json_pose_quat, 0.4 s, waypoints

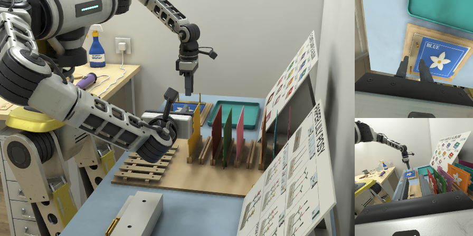R 391 -63 184, -20 98 0, 98 20 0, 28. L 196 449 53, 0 1 -100, 21 -98 -1, 28. Base. Camera 853 -1041 585, -40 84 -36, 91 42 -1
{"right": {"position": [0.391, -0.063, 0.184], "rotation": [0.547, -0.450, -0.547, -0.447], "gripper": 0.028}, "left": {"position": [0.196, 0.449, 0.053], "rotation": [0.003, -0.995, -0.105, 0.000], "gripper": 0.028}, "base": [0.000, 0.000, 0.000]}

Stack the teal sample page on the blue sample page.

{"right": {"position": [0.391, -0.063, 0.185], "rotation": [0.548, -0.454, -0.545, -0.444]}, "left": {"position": [0.227, 0.408, 0.093], "rotation": [0.003, -0.975, -0.220, 0.000]}}
